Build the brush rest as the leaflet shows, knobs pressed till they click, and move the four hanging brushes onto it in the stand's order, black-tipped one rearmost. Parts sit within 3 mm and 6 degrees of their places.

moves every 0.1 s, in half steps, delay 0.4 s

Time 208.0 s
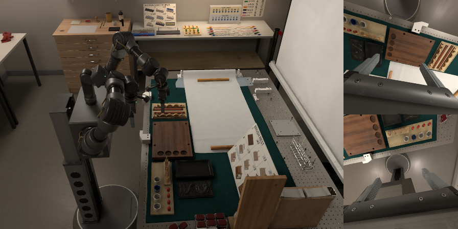C538 R446741540500600500508500400110e441677475 L483761598500600500492500600110e428670635

hold
R500496500 L500496500
R500490500e500490500 L500490500e500490500
R500478500e500478500 L500478500e500478500
R500466500e502466500 L500466500e502464500
R500456500e500456500 L498456500e500456500
R498448502e496450501 L498448500e498452500
R498442502e491448502 L500440500e494450501
R498446500e495450503 L500446500e496452499
R500450500e498452500 L500450500e498452500
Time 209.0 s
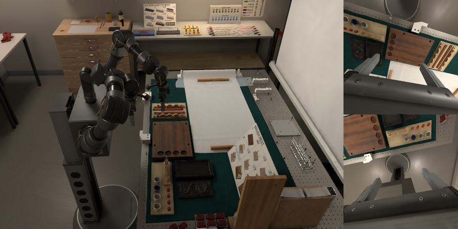C538 R447737540500600500508500400110e441673475 L483757598500600500492500600110e427666635

R500454500e502454500 L500456500e500454500
R502456500e502456500 L500456500e502454500
R500456500e502456500 L500456500e500454500
R500452500e498454500 L500452500e500454500
R498452500e498454500 L500454500e500454500
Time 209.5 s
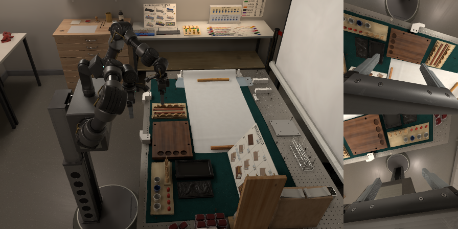C538 R446724540500600500508500400110e440661476 L483744598500600500492500600110e427654635

R498458500e500456500 L498458500e502456500
R500458500e502456500 L500456500e500456500
R502456500e502456500 L500456500e500454500
R500456500e502456500 L500456500e500454500
R500456500e500454500 L500456502e502454500
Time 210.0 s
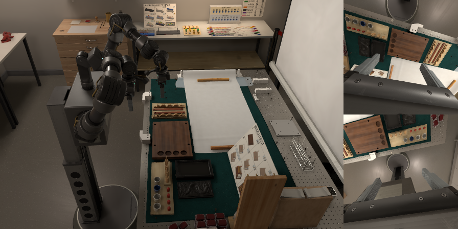C538 R446713540500600500508500400110e440650476 L483733598500600500492500600110e427643635

R500452500e500452500 L500452500e500454500
R500452500e500454500 L500452500e500454500
R498452500e500454500 L500452500e500454500
R500454500e500454500 L500454500e500454500
R500456500e500454500 L500456500e500454500
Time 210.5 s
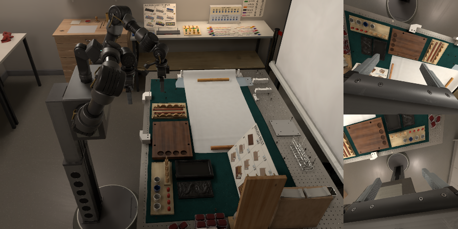C538 R447702540500600500508500400110e441639476 L483723598500600500492500600110e427632635

R500462500e504456499 L500462500e504456501
R500470500e509462498 L500470500e506460501
R500482500e506476499 L498482500e504474501
hold
R500498500 L500498500
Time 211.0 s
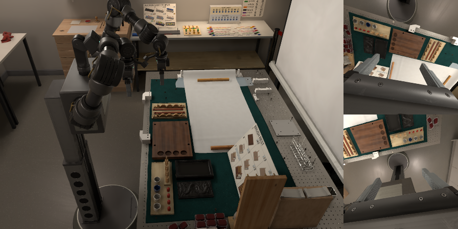C538 R447691540500600500508500400110e440628476 L483711598500600500492500600110e427621635

hold
hold
hold
hold
L500502500500498500500
L502504502500494500500
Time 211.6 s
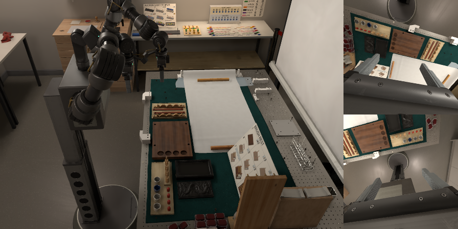C538 R447687540500600500508500400110e441623475 L483707598500600500492500600110e428616635

L503508505498488500500
L505514505496480501500
L507520507496474501500
L508524510496468501500
L510528510496462501500
L510532510495456503500
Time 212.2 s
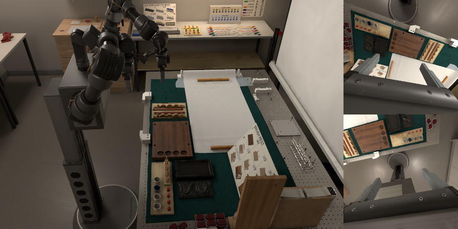C538 R447687540500600500508500400110e441623475 L483708598500600499487501599110e428616636

L510538512495450503500
L509540514493444503500
L509546516493440505500
L508550520493434507500
L510554522494430507500
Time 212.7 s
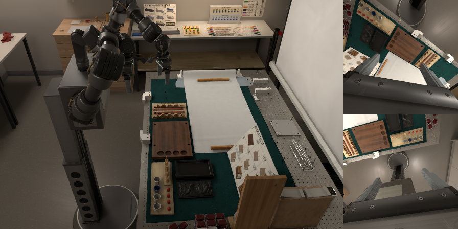C538 R446687540500600500508500400110e441623475 L485715600499600495457504590110e434620641

L507558524494424507500
L507564526494420509500e542552554
L505566527494416509500e541558558
L502568531496412511500e539560557
L497572534497410514500e536562554
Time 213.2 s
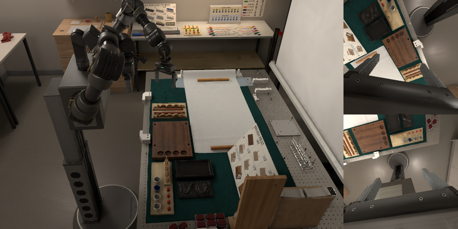C538 R447687540500600500508500400110e441623475 L488727605499599489416505555110e443627651

L495574534497408514500e534566554
L491574535497406514500e528568555
L488576538499402514500e525572558
L484576540499404516500e519572557
L481576543501404516500e515576554
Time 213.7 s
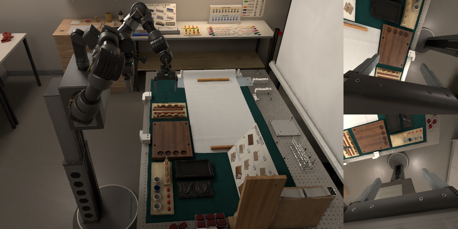C538 R447687540500600500508500400110e441623475 L488744612498599485401496485110e452641664

L479576545501402515500e509574553
L475576544503402515500e508578553
L470574545503402515500e502578551
L466572546503404515500e496576550
L464570548503406513500e490574549
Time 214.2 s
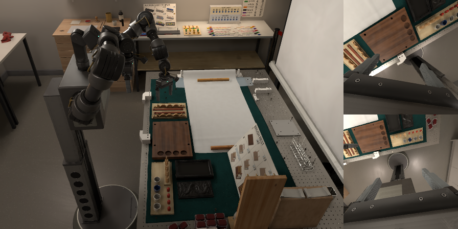C538 R447687540500600500508500400110e441623475 L485762621499599483444485419110e458658678

L460566547505408513500e489572543
L460562545506412511500e486568540
L458560546506414511500e482562537
L458556544506418509500e478562538
L457550542507422507500e477558534
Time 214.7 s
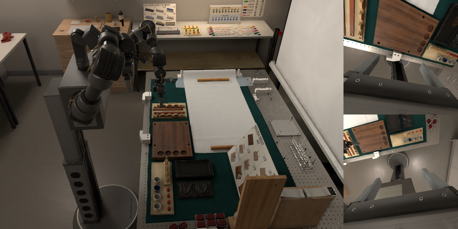C538 R447687540500600500508500400110e441623475 L477780633500599485523485404110e458677690

L455546542507426507500e472554535
L457542540507430506500e476548528
L459538539507436506500e474544527
L463532533507442504500e477540524
L463528531505446503500
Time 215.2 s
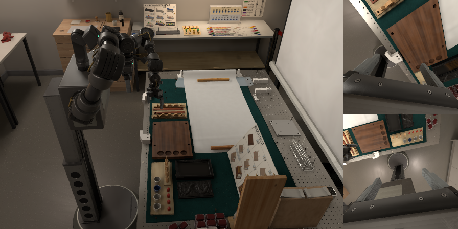C538 R447687540500600500508500400110e442623475 L467794643501600490580494440110e453692700

L466524528505452503500
L468522526505458503500
L475518523506464501500e483522511
L478514518504470501500e481522512
L483510515504476501500e486518509
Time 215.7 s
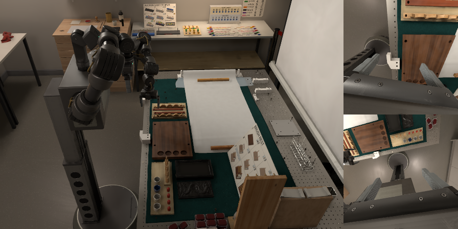C538 R447687540500600500508500400110e441623475 L458802652500600496599499487110e447703706

L485508511502482500500
L491506506502488500500
L495502503
hold
L500500500
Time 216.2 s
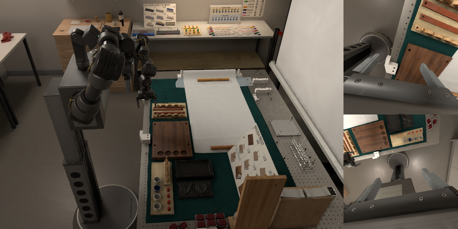C538 R446687540500600500508500400110e442623475 L452806657500600500599500514110e442707710

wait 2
B500500498
B500500491
B500500480
B499500469
L501498496 B499500460
